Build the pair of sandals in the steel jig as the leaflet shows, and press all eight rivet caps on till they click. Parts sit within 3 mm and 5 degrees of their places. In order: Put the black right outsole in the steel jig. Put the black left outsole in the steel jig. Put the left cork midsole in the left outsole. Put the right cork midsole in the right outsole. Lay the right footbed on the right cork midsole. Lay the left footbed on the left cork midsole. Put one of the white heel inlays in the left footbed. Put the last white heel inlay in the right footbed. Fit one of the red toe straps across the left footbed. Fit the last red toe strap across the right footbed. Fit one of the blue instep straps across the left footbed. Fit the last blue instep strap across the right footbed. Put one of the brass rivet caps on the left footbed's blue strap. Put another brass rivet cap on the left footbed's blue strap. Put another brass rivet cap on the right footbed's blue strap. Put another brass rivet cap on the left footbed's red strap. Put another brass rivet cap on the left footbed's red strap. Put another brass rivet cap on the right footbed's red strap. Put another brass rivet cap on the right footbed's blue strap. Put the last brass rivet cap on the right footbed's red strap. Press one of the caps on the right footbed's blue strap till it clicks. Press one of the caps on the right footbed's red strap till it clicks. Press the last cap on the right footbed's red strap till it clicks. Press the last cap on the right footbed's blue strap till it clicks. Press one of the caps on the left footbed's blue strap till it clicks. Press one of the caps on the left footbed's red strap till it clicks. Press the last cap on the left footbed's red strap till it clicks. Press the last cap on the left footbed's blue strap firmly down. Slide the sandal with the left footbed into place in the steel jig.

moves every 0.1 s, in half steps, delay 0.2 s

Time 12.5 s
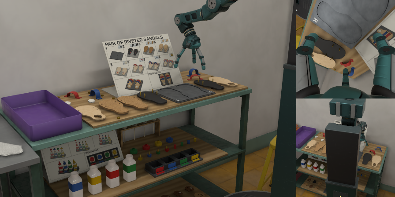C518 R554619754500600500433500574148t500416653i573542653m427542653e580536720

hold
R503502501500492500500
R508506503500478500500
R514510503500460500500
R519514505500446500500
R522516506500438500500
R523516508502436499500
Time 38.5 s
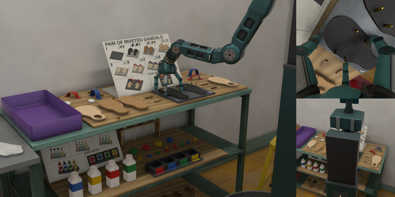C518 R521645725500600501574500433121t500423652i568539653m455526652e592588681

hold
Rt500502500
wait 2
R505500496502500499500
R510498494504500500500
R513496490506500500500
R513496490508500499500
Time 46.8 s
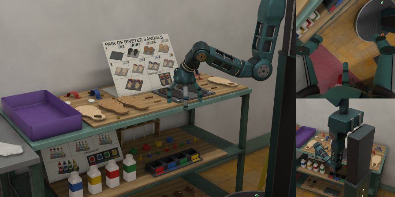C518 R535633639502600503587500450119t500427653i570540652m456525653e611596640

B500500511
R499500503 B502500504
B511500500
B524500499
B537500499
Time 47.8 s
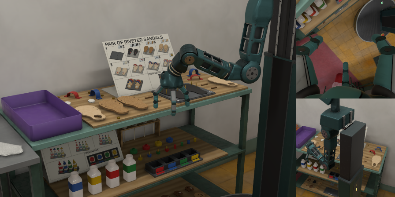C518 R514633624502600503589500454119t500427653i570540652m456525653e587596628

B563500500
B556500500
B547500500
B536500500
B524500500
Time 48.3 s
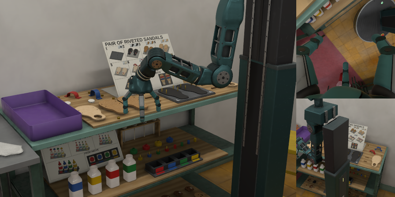C518 R482633610502600504589500454119t500427653i570540652m456525653e559596615

hold
hold
hold
hold
hold
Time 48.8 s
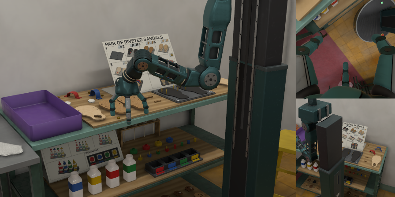C518 R478633608502600503589500454119t500427653i570540652m456525653e553596613

hold
hold
hold
hold
R495500519500508500500
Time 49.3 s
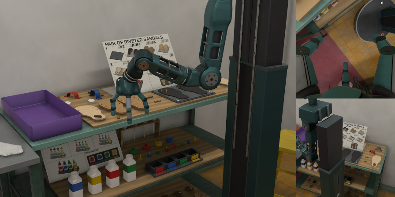C518 R477633608502600503589500454119t500427653i570540652m456525653e553596613

R486500538500516500500
R478500561498524501500
R474500578499530503500
R472500589501534502500
R473500591501536502500
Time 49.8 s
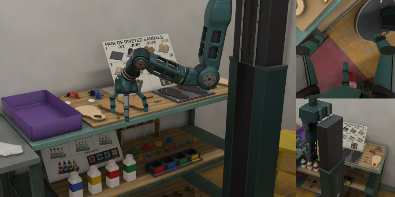C518 R474633617502600502582500443119t500428653i570540652m456525653e550595614

R470498590501538502500
R470500590501538502500
R468500591501536502500
R471500592501536502500
R471498592501536502500
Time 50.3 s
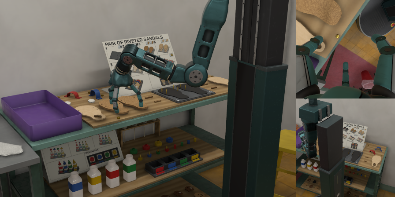C518 R467633641501600501559500419119t500428653i570540652m456525653e538593618

R471498592501536502500
R470500590500536500500
R470502590500536500500
R472508585501534502500
R475514577501530502500
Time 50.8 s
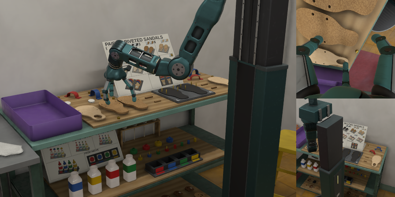C518 R459633665501600500530499405119t500428653i570540652m456525653e524586628

R483520553500522500500
R490522528503512501500
R496516510
hold
R500498500500500500500
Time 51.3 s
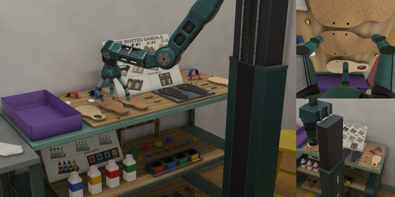C518 R454638679500600500510500401119t500428653i570540652m456525653e516581635

hold
R500500500t500501500i494497500m489506500
Rm486508500
Rt500501500i494496501m487508500
Ri493496500m491505500
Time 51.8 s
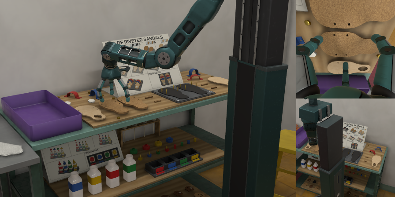C518 R454638680500600500510500401120t500428653i566538653m451528653e516581635

hold
Rm497502500
hold
hold
hold
hold
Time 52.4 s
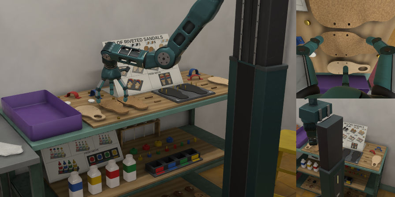C518 R454638679500600500510500401123t500429653i558533653m439535653e516581635

R502504514500502500500
R502510527500504500500
R502524527500504500500
R501536517
R501534508500502500500
R501524502
R500516500
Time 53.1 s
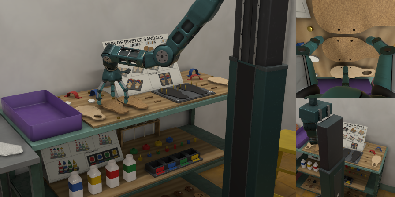C518 R455644684500600499508499400123t500429653i558533653m439535653e515579638

R500510500
R500504500
hold
hold
hold
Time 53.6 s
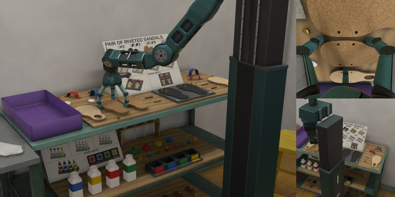C518 R455647685500600500508500400123t500429653i558533653m439535653e514578638

Rt500507500i496498500m503498500
Rt500512500m508495500
Rt500512500i496498500m509495500
Rt500498500i499500500m498501500
Rt500500501i492495501m506497501
Rt500506501i485491500m514492501
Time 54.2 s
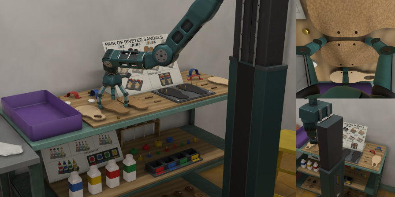C518 R455647684500600500508500400113t500436653i555532652m441534653e515578638

Rt500513500i481489499m520488500
hold
Ri485491499m520488500
Rt500509500m520488500
Rm520488501
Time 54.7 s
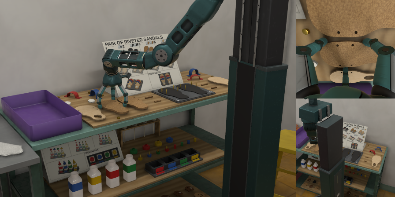C518 R455647684500600500508500400108t500439653i550529653m441534653e515578638

Ri485492500
hold
Ri485493499
Ri485493499
Ri485493499m521488500
Ri484494499
Ri484494499
Ri484494499m520488501
Ri484494499
R500488500i484495499
R503468501t499506500i483495499
R515448509t499506500i483495499m521488501
R538436523t499506500i483495499
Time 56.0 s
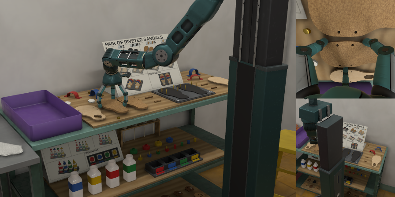C518 R455644685500600500508500400107t500441653i550529653m441534653e515579638

R561444538t499506500i483496499
R579464550t499506500i483496499
R588486557500502500500t499506500i483496499
R589496559t499505500i482496499
R589500559i482497499
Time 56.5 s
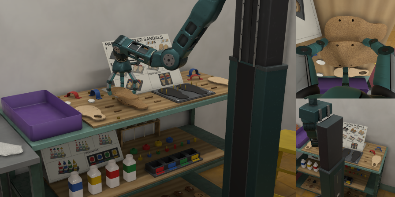C518 R471633695500600500507500400107t500441653i550529653m441534653e526584640

R591500558t499505501i483497499
R591500558499502498500t499505501i483497499
R591500558t499505500i483497499
R592498560t499505500i482498499
R591500558t499505500i482498499
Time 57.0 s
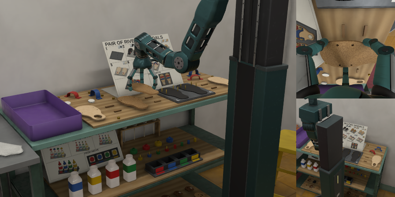C518 R494633710500600499506499400107t500441654i550529653m441534653e537588643

R589500559502502499500t499505500i482498499
R588500557t499504500i482498499m521489501
R587502555t499504500i482498499m522489501
R582508553t499504500i482499499m522489501
R567516542t499504500i482499499m521489501
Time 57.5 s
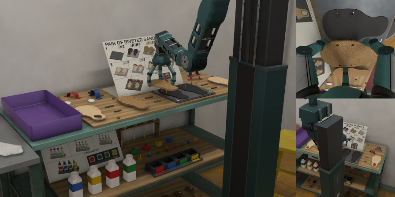C518 R518633725500600500505500400107t500441653i550529653m441534653e546588648

R544522527t499504500i482499499m521489501
R521518515t499504500i482499499m522489501
R507510506t499504500i482499499m522489501
Rt499504500i482499499m522489501
Rt499504500i482499499m521489500
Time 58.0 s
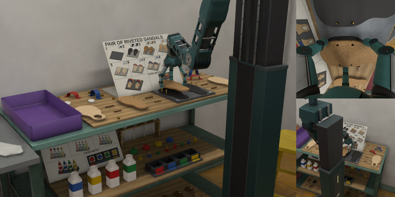C518 R528637732500600500505500400107t500441653i551529653m441534653e549587652

Rt499504500i483499499m521489500
Rt499504500i483499499m521490501
Rt499505500i483499499m521490501
Rt499505500i483499499m521490500
Rt499505500i483499499m521489500
Rt499506500i484499499m522489500
Rt499506500i484500499m522489500
Rt499506500i484500499m522489500
R499506498t499507500i484500499m522489500
R499522498t499507501i484500500m522489501
R499532498500502500500t499507501i484500500m522489501
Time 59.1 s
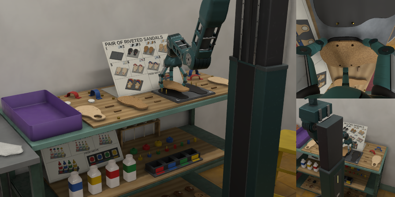C518 R528637731500600500505500400109t500438653i550529652m441534652e549587651

R499532498t499507500i484500500m522489501
R499524498t499507500i484500500m522489501
R500516500t499507500i484500500m522489501
Rt499507500i484500499m522489501
R500502500t499507500i484500499m522489501
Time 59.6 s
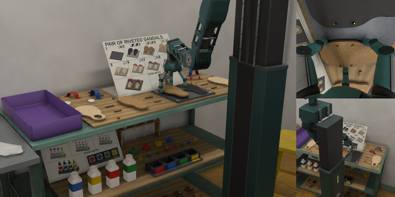C518 R528644731500600500504500400109t500438653i550529653m441534653e549587651

Rt499507500i484500499m522488501
Rt499507500i484500500m522488501
Rt499507500i484500500m522488501
Rt499507500i484500500m521488501
Rt499507500i484500499
Rt499507500i484500499
Rt499507500i484500499
Rt499507500i484500500
Rt499507500i484500500
Rt499507500i484500500
Rt500493500i505503500m496502500
Rt500492499i507504500
Rt500490498i509505499m495503499
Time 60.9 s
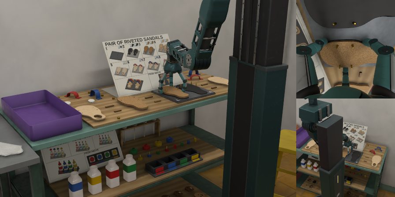C518 R528645731500600500504500400110t500437653i551529653m440535653e549587651

Rt500495499i504502499m496503499
Rt500500501i499500500
Rt500504501i497498500m499500500
hold
hold
hold
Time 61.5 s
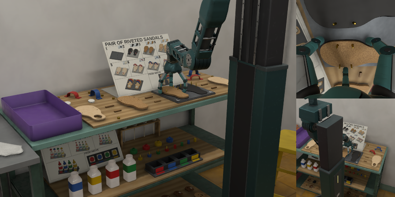C518 R528645731500600500504500400121t500432653i555532652m435538652e549587651

hold
R499478498
R493456494500504500500
R472444479500518500500
R448446463498532501500
R427464450498542501500
R416484442500550500500
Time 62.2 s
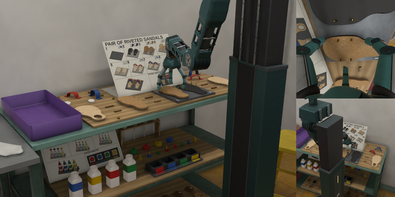C518 R524636728500600500496500400121t500432653i555532652m435538652e547587649

R410498438499554498500
R410500438499554498500
R412500439498554501500
R412500439498554501500
R412500439498554501500
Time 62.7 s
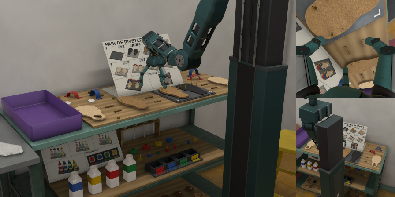C518 R502633713500600500452501412121t500432653i555532652m435538652e534585647

R410500440500552500500
R416506444500550500500
R425514449498544501500
R451524464498530501500
R473526481498516501500
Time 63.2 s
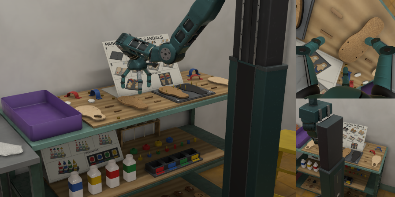C518 R480634698500600501418501443121t500432653i555532652m435538652e516576648

R490518491498508501500
hold
hold
hold
Rt500504500m497502501
